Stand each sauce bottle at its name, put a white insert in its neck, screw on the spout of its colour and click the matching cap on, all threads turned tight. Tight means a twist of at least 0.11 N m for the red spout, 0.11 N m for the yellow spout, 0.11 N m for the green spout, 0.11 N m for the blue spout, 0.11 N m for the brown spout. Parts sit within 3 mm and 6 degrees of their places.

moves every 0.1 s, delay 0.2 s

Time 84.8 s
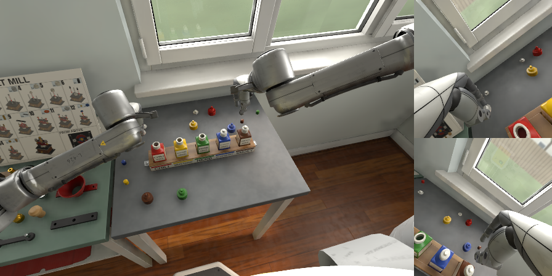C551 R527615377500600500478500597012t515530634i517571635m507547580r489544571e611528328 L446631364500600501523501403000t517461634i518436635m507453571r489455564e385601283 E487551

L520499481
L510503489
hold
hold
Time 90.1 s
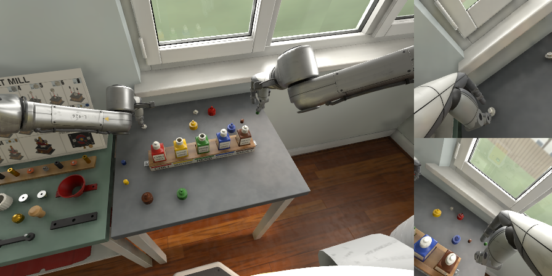C551 R541615380500600500478500597012t515530634i517571635m507547580r489544571e620526320 L433649395500600500522500403011t515469634i517430636m507453580r489456571e392551309 E487551

L499500498
hold
hold
L499507501e507506504
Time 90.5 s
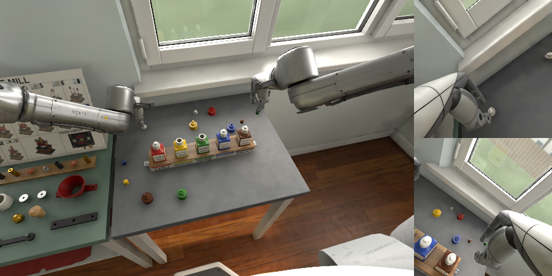C551 R541615380500600500478500597012t515530634i517571635m507547580r489544571e620527320 L432650395500600500522500403011t515469634i517430636m507453580r489456571e392550310 E487551

L499514503
L499516502
L499512501t500498500i500502500
L499509499i500503499
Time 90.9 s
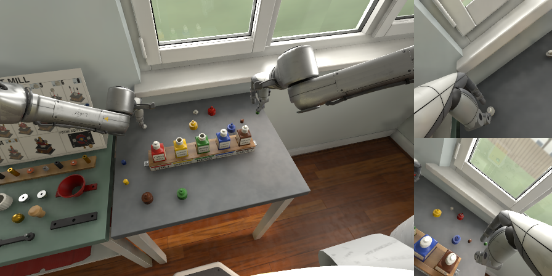C551 R541615380500600500478500597012t515530634i517571635m507547580r489544571e620526320 L432653396500600500522500403011t515469634i517430636m507453580r489456571e394552311 E487551

L500505498t501494499i501506499m500500497r500500497
Lt500501500i500501500m500501500r500501500
Lt500497499i500503499m500500499r500500499
L499500499t500496499i500504499m500500497r500499498
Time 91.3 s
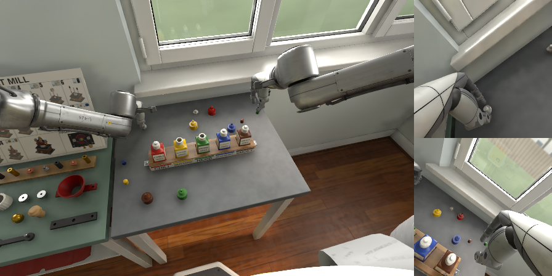C551 R541615380500600500478500597012t515530634i517571635m507547580r489544571e620526319 L432656396500600500522500403006t516465634i517434635m507453579r489456570e395555311 E487551

Lt500495499m500500496r500500497
Lt500497499r500500497
Lt500498500m500500497r500500497
Lt500498500m500500497
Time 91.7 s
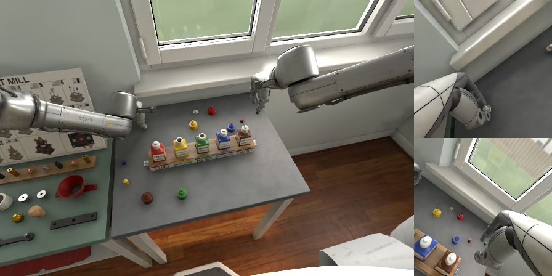C551 R541615380500600500478500597012t515530634i517571635m507547580r489544571e620526320 L432656396500600500522500403002t516463633i517436634m507453576r489456568e395555311 E487551

Lr500499498
Lt500497499i500502500m500499498r500499498
Lt500497499
L501492498t500497499
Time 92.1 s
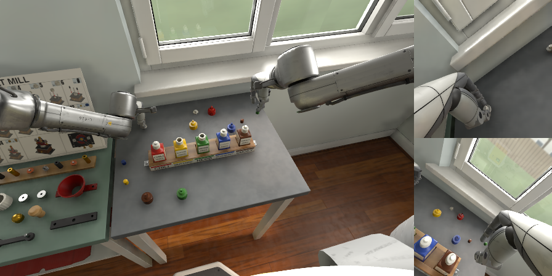C551 R541615380500600500478500597012t515530634i517571635m507547580r489544571e620526320 L432656396500600500522500403002t516463634i517437634m507453573r489456565e395555311 E487551

L502479496i500503499
L510468490e498474501
L521465480t500497500e499470501
L531468472
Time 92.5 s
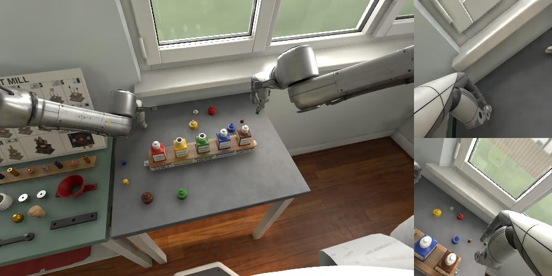C551 R541615380500600500478500597012t515530634i517571635m507547580r489544571e620526319 L433651395500600500522500403002t517462633i517437635m507452572r489455564e393549310 E487551

L537474467t500497499
L539478465t500496499i501503499e508483504
L540479464t500496499e511483505
L541479464t500497499e513485506
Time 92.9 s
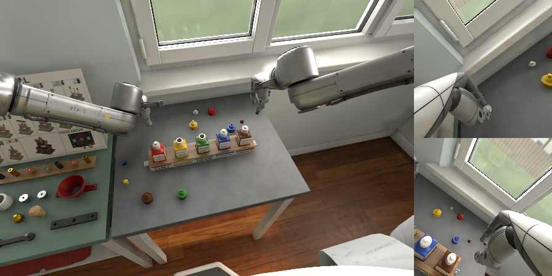C551 R541615380500600500478500597012t515530634i517571635m507547580r489544571e620527320 L446640384500600501523501403002t517462634i517437635m507452572r489455564e393541311 E487551

L541480463e516488507
L540479464499500500500e519486508
L540481464e522488509
L535485469e520492508
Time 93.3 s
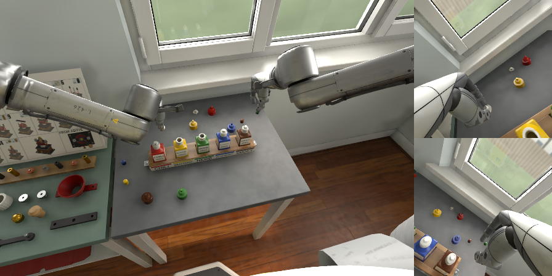C551 R541615380500600500478500597012t515530634i517571635m507547580r489544571e620527320 L462632370500600501523501403002t517462633i518437635m507452572r489455564e399534313 E487551

L526495476e516499507
L515502485e511504505
hold
hold
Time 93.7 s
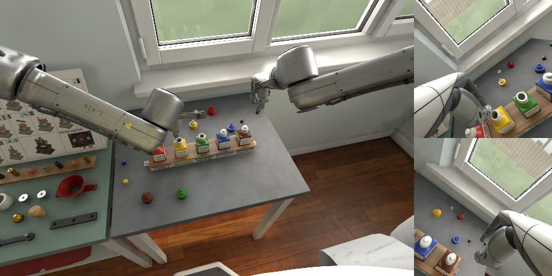C551 R541615380500600500478500597012t515530634i517571635m507547580r489544571e620526320 L475627359500600500523500403002t517462633i518437635m507452572r489455564e405533316 E487551

hold
hold
L499502498
L498505498
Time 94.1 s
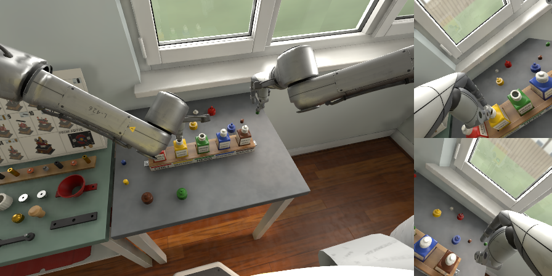C551 R541615380500600500478500597012t515530634i517571635m507547580r489544571e620526320 L476628358500600500522500403002t517462633i518437635m507452572r489455564e406533316 E487551

L498507498
L499507499
L500508499
L500510499
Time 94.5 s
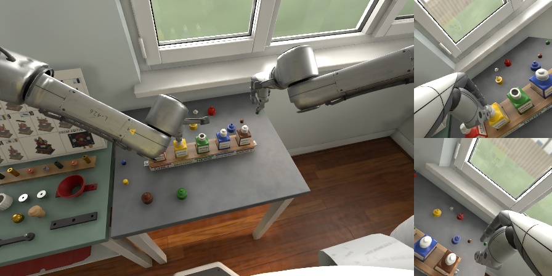C551 R541615380500600500478500597012t515530634i517571635m507547580r489544571e620526320 L475630358500600500522500403001t517462633i518437634m507452572r489455564e405535316 E487551

L499512498
L499514498
L499515498
L499516498
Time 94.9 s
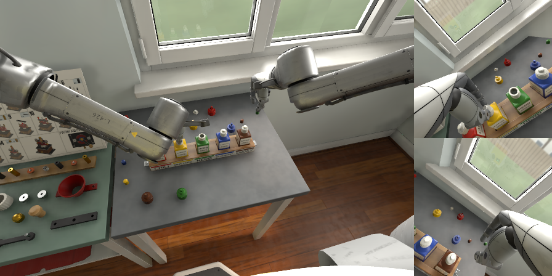C551 R541615381500600500478500597012t515530634i517571635m507547580r489544571e620527321 L475632359500600501522501403002t517462633i518438634m507452572r489455564e405537317 E487551

hold
hold
R487507508500507501500 L499511497t500496500e502504501
R475514516500514502500t500501500i499499500 L499507497t500499500i500501500e502501501
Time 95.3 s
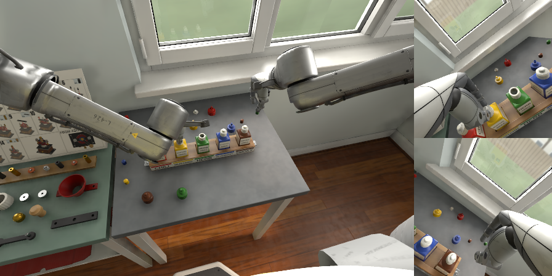C551 R541615381500600500478500597012t515530634i517571635m507547580r489544571e620527321 L475632360500600501522501403002t516463633i518439633m507452572r489455564e405538317 E487551

R467520522500519503500t500504499i500496499r500500499 L499503497t500501500i500500499e503498501
R464519523500521503500t500501500i500499500r500499500 L499498497i500500499e499497500
R464521521500522503500r500500501 L497487496i500499500e498491498
R464519521501522503500r500500501 L493477494500501500500t500501500e490482494
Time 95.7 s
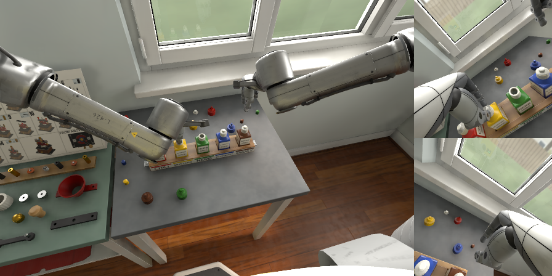C551 R530622388496600499501501600009t516533634i517569635m507547580r489543571e607534332 L475632358500600500522500403003t516464633i518438633m507452572r489455564e406536316 E487551

R464520520502522503500 L480474488500504500500t500503500i500498501e476478487
R464521520502522503500 L466478482500506500500t499504500i499495501m500500502r500501504e462481479
R462521522502523503500 L456482478500507500500t499504501i499494502m500499504r500501505e453483472
R463521522502522502500 L454485477500508500500i499494502r500501506e451485467
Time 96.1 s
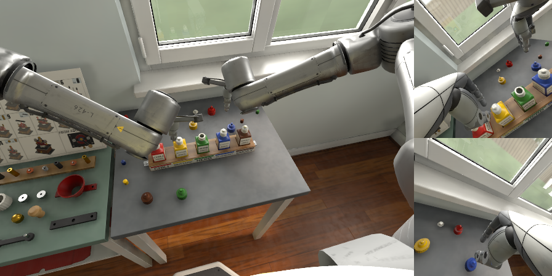C551 R515631397492600502532501595011t515532634i517570635m507547580r489543572e587543343 L468623354500600500518500402007t516466633i518436634m507452572r489455564e396528311 E487551

R463521522503522502500 L455485478500508500500t500502501m500500502e454485464
R464522522503522502500 L457485478499508500500i499498500m500500502
R464521522503523503500 L463487480499507500500t500501500m500500502r500500501
R465521522503522502500 L471490484499505500500m500500502r500500501
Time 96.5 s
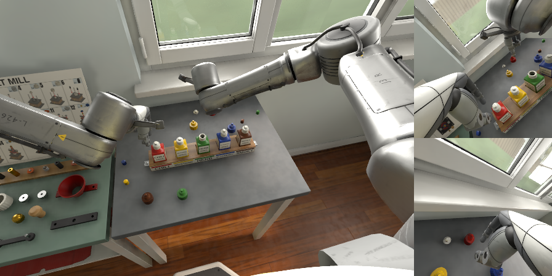C551 R501640407490599506559501581011t515532634i517570635m507547580r489543572e565554348 L450617346500600500507500400013t515469634i517429636m507452576r489456570e378522296 E487551

R467520520504520502500 L484495491m500500502
R472517517504517502500 L495498497500501500500
R484510510503511501500 Lm500501501
R495503503 Lm500501501
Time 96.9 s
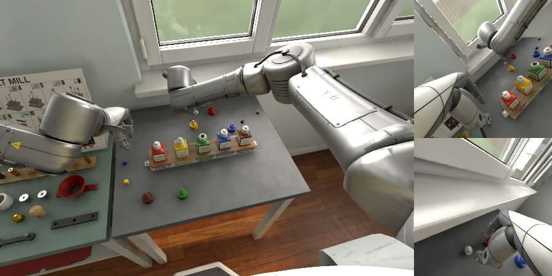C551 R488648416490599512579500561011t515532634i517570635m507547580r489543572e542566346 L443615342500600500502500400014t515470634i516429635m507452578r489456571e370521288 E487551

R501499500501501500500
Lm500501501
R501499499
hold
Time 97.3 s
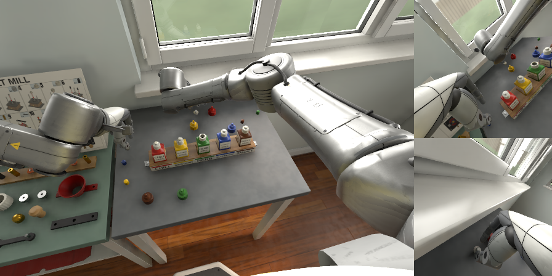C551 R486649417490599514582500557011t515532634i517570635m507547580r489543572e537568345 L442615342500600500502500400013t515470634i516429635m507453579r489456571e370521288 E487551

hold
R502499499
L502500499
hold
hold
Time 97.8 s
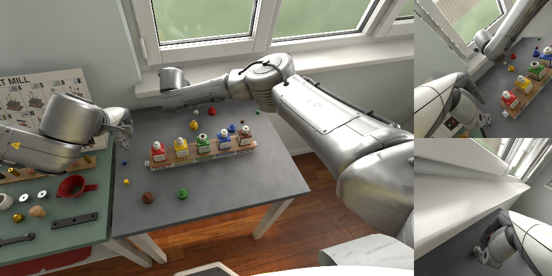C551 R486649417490599514582500558011t515532634i517570635m507547580r489543572e537568345 L443615342500600500502500400013t515470634i516429635m507453580r489456571e370521288 E487551

hold
R504506500
R507513501
R506516501
R503513500t500501500i499499500
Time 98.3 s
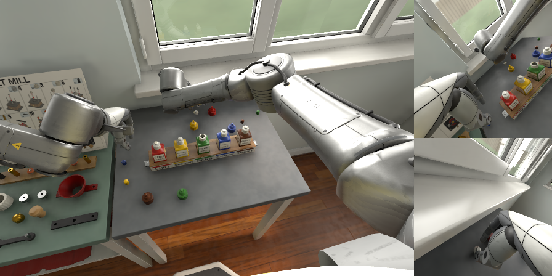C551 R487651417491599514582500557011t515532634i517570635m507547580r489543572e537570344 L443615342500600500502500400013t515470634i516429635m507453580r489456571e370521288 E487551

R501509499t500502500i500498500e492506496
R501505499t500505499i500495499m500500498r500500497
Rt500502500i500498500m500500501r500500499
Rt500502499i500497499m499500500
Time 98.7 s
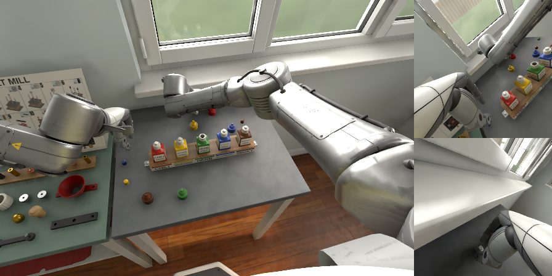C551 R488657418490599514582500558009t516533634i516569635m507547580r489543572e536572343 L443615342500600500502500400013t515470634i516429635m507453580r489456571e370521288 E487551

Rt500498501i500501501m500500502r500500502
Rt500502501i500497501r500500501
hold
Rt501505500i501494500
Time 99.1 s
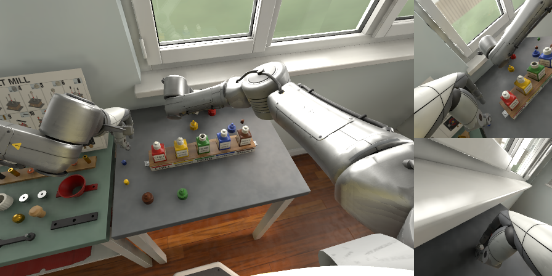C551 R488657418490599514582500558007t516534634i517567635m507547580r489543571e536573343 L443615342500600500502500400013t515470634i516429635m507453580r489456571e370521288 E487551

Rt500503499i501496499
Rt500504499i501494498m500500497r500500498
Rt501506499i501494498r500500497
Rm500500496r500500497
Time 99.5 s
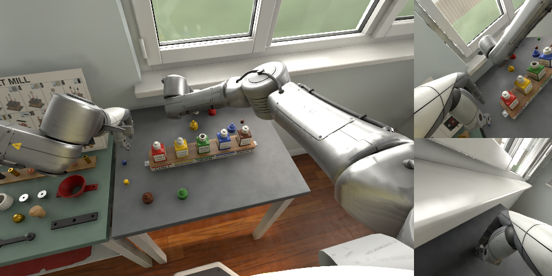C551 R488657418490599514582500558002t516537634i517562636m507547581r489543571e536572343 L443615342500600500502500400013t515470634i516429635m507453580r489456571e370521288 E487551

Rm500500497r500500497
Rm500500497r500501497
hold
R501498499
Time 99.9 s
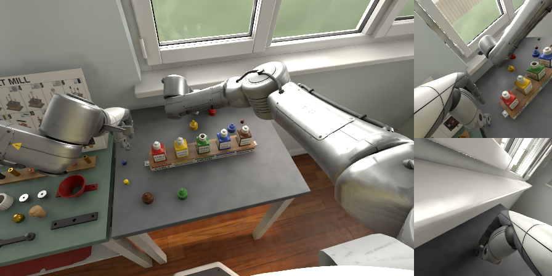C551 R488657418490599514582500558000t516538635i518562636m507547576r489544567e536572343 L443615342500600500502500400013t515470634i516429635m507453580r489456571e370521288 E487551

R502487497500499500500
R502474493500497500500t500506498m500500498r500500499
R505466482500491501500i501494498
R507467469500484501500t501507498i501493498e544469512
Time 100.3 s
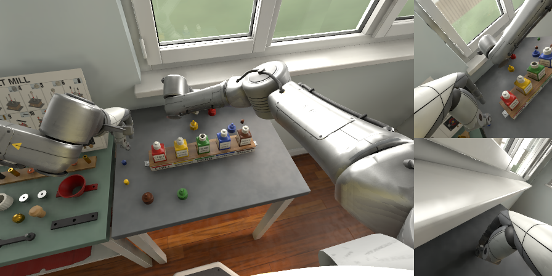C551 R488654417490599514581500558000t516538635i518562636m507547575r489544566e539569345 L443615342500600500502500400013t515470634i516429635m507453580r489456571e370521288 E487551

R509472462500480500500t501506498m500501499r500501499
R509478459499479500500
R508482459499478500500m500500499
R507483459499478500500e536481499
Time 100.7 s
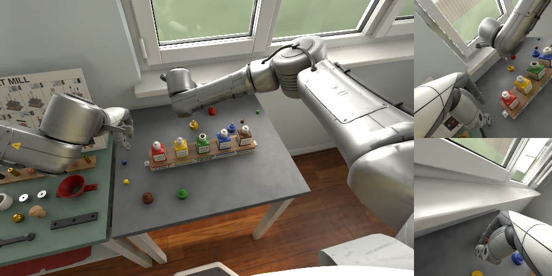C551 R490642405487598513566499575000t516538634i518561636m507548573r489545564e558557348 L443615342500600500502500400013t515470634i516429635m507453580r489456571e370521288 E487551

R507484458499477500500e535481497
R508483458499478500500e532483496
R508483458499478500500e532483494
R508483458499478500500 L501499499
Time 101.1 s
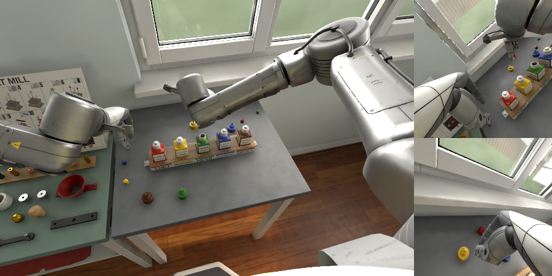C551 R492635389484598508540499592000t516538634i518561636m507547572r489545564e573550347 L443615342500600500502500400013t515470634i516429635m507453580r489456571e370521288 E487551

R507483458499477500500
R507486460499478500500
R506493467499482500500e522494493
R505501475499487500500e514499495
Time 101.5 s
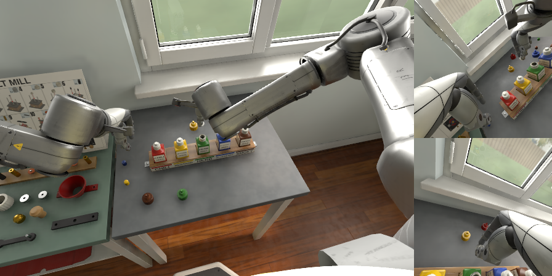C551 R495629372483598503510499599000t516538634i518561636m507547572r489545564e585545344 L443616342500600500502500400013t515470634i516429635m507453580r489456571e370522288 E487551

R503503486499493500500e507499498
Re502500499
hold
hold
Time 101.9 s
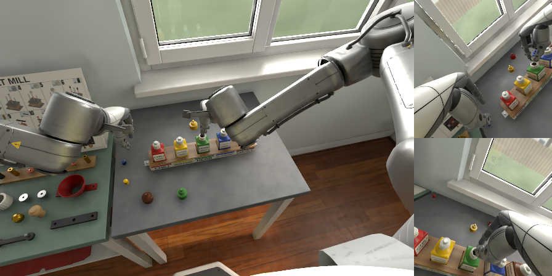C551 R496628363483598499495500600000t516538634i518561636m507547572r489545564e589544343 L443615342500600500502500400013t515470634i516429635m507453580r489456571e370521288 E487551

R499501499
R497502498
R497503498
R497503498
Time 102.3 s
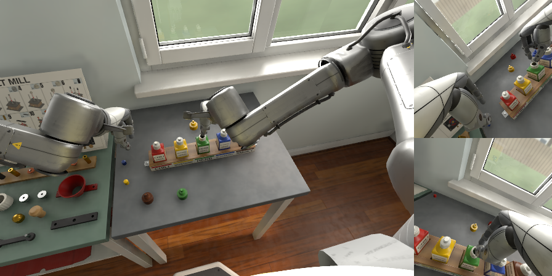C551 R496628363483598499495500600000t516538634i518561636m507547572r489545564e588545343 L443615342500600500502500400013t515470634i516429635m507453580r489456571e370521288 E487551

hold
hold
hold
R501502499
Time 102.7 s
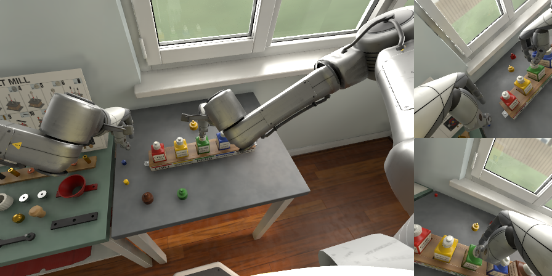C551 R495630363483598499495500600000t516538634i518561636m507547572r489545564e587546343 L443615342500600500502500400013t515470634i516429635m507453580r489456571e370521288 E487551

R501506499
R500509499
R500510499
R501512499
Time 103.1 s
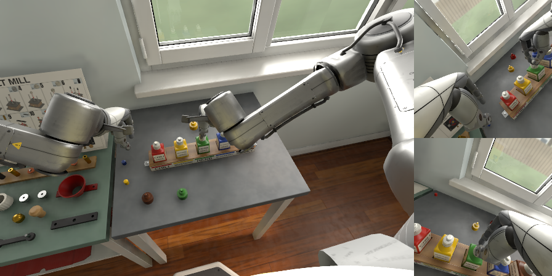C551 R495631363483598499495500600000t516538634i518561636m507547572r489545564e587547343 L443615342500600500502500400013t515470634i516429635m507453580r489456571e370521288 E487551

R501513499
R501514499e497506501
R501516498
hold
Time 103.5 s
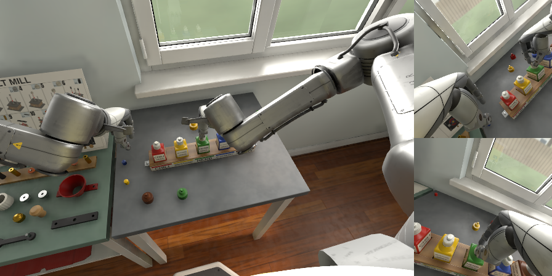C551 R495632364482598500495499600000t516538634i518560635m507547572r489545564e587549344 L443615343500600500502500400013t515470634i516429635m507453580r489456571e370521289 E487551

R502516498
L500500501
hold
R502515498t500505499i500496499
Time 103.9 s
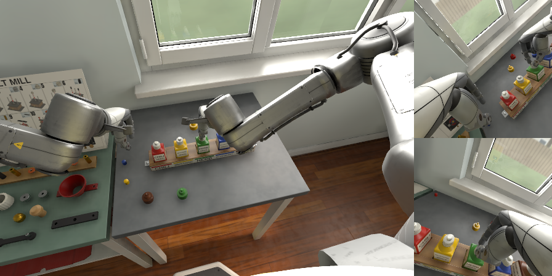C551 R495633364482598500495499600000t516537634i518560635m507547572r489545564e587548344 L443615343500600500502500400013t515470634i516429635m507453580r489456571e370522289 E487551

R502511498t500502500i500499500
R501507498t500499500i500501500
R501503498
R501499498t500499500i500502500
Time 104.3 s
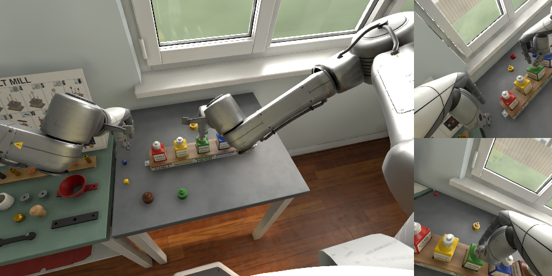C551 R495632364482598500495499600001t516537634i518560635m507547572r489545564e587548344 L443615343500600500502500400013t515470634i516429635m507453580r489456571e370521289 E487551

R501498498t500499500
Rt499497500i499504500
Rt499495500i499505500
hold
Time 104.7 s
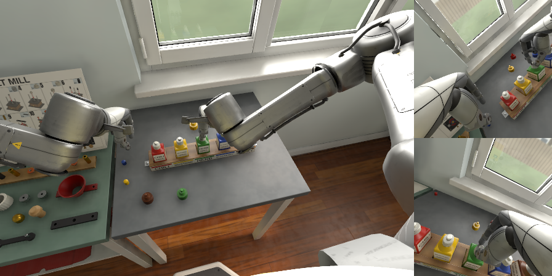C551 R495632363483598499495500600004t516535634i518562635m507547572r489545564e587547343 L443615342500600500502500400013t515470634i516429635m507453580r489456571e370521288 E487551

Rt500499500i500503501m500500502r500499501
Rt499496501i500508502m500499506
Rt497484502i501522503m499498522r500499502
Rt495469501i504534501m497523550r500499504
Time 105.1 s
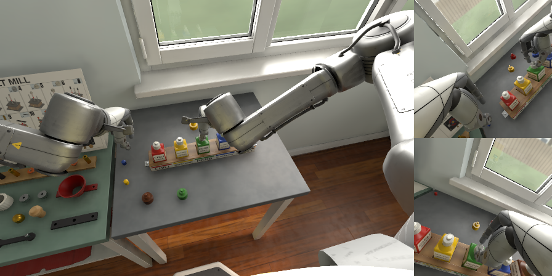C551 R495632363483598499495500600011t515531634i517568636m507547574r489545565e587548343 L443615342500600500502500400013t515470634i516429635m507453580r489456571e370521288 E487551

Rt494465498i506533499m498554555r500499505
Rt496474497i507525497m501564537r500499505
Rm502542511r500500503
Rm502520501
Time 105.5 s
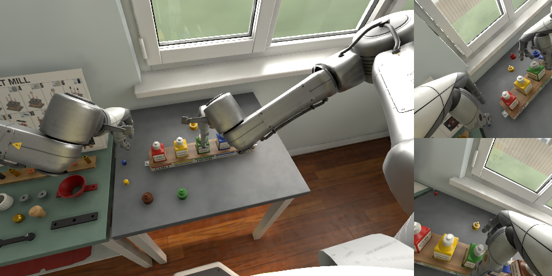C551 R495632363483598499495500600089t509495634i523608636m505593635r489543570e587548343 L443615342500600500502500400013t515470634i516429635m507453580r489456571e370521288 E487551

hold
R500497498500499500500t500503500i501500500m500497500 L498498499
R498486496500497500500t501507501i501497500m500490500 L487493502e495492490
R494475492500494499500t502510501i500494500m500489500 L474487505e489486480
